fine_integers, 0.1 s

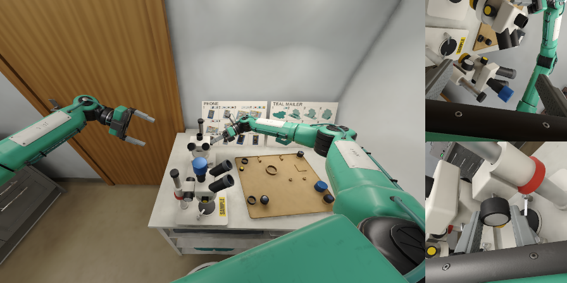R 669 -196 171, -3 93 -37, 69 -25 -68, 36. L 646 95 327, -29 -81 -50, 9 -55 83, 110. Base. Camera 136 -26 691, 70 -22 -68, -30 -95 0
66937,-19553,17122,-18281,-7538,-4766,3646,64606,9549,32661,21178,-782,-3707,11000,0,0,0

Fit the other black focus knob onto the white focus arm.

66954,-19284,17104,-18274,-7535,-4768,2485,64598,9553,32661,21183,-783,-3707,11000,-4,-4,6
